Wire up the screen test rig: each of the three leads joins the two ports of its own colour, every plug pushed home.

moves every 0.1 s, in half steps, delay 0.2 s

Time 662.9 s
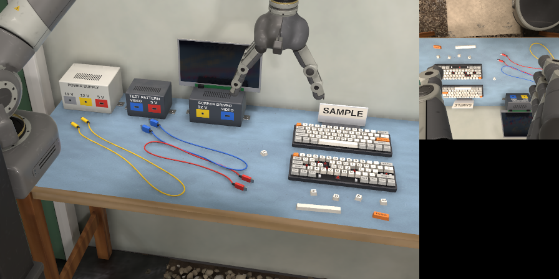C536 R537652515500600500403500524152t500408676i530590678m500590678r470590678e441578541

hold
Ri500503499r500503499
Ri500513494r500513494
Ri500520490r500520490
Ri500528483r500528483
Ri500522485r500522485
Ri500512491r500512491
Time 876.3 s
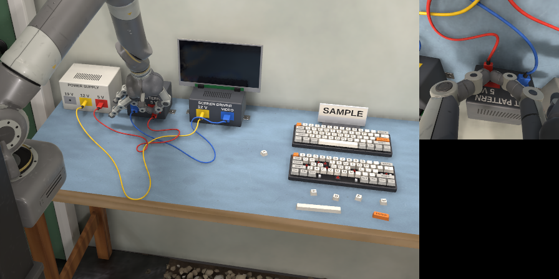C536 R454735620510594533401507510000t500491673i530626655m500510674r470623658e442593535

R503494493513494506500r500504496
R507496489517492508500r500505495
R508498490521492511500
R505500490520492509500
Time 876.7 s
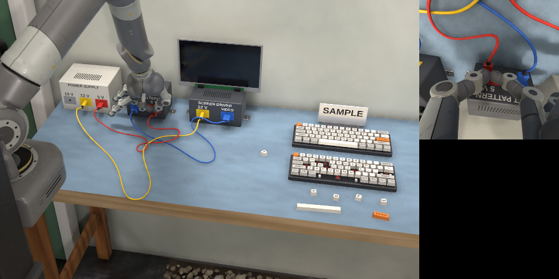C536 R454733620508592538400505508000t500491673i530626655m500510674r470622659e444592532

R505500492516492507500
R502500496509496504500
R502498499504498502500
hold
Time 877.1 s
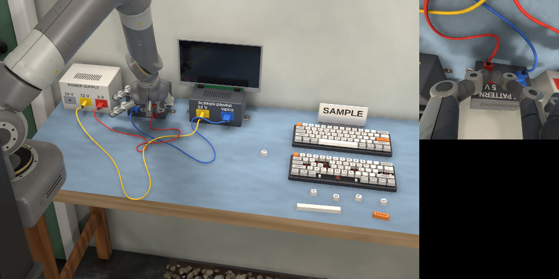C536 R455733618499586551400498502000t500491673i530626655m500510674r470623658e451593525

R502500499
Rt500504498m500491497
Rt500491503m500513504
hold
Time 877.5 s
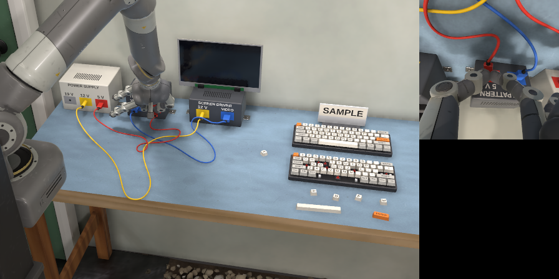C536 R456733618498586552400497501000t500491673i530626655m500510674r470623658e452594524

hold
hold
hold
hold
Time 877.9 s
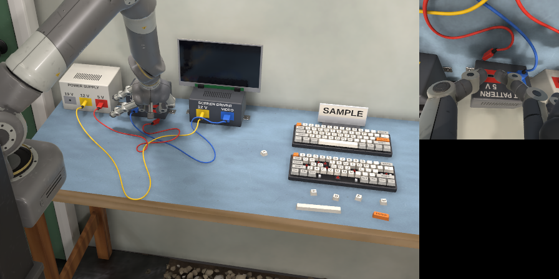C536 R456733618498586552400497502014t500484675i530626655m500521678r470623658e453594524

Rt500499500
hold
hold
hold
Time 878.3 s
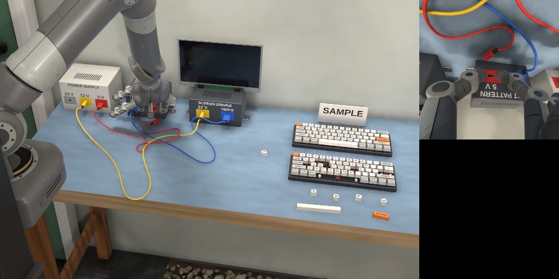C536 R456733618498586552400497502017t500482676i530626655m500522678r470623658e453594524

R498508497493514500500
R496514493485526498500
R493514497482530497500
R497514495483530499500
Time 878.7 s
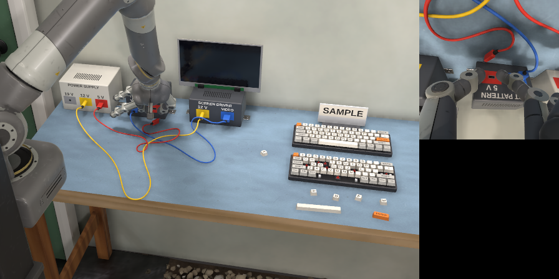C536 R456734617500587550400497506017t500482676i530626655m500522678r470623658e449593527

R501516494486524500500
R499518498490514499500
R498518501496506500500
R500516500
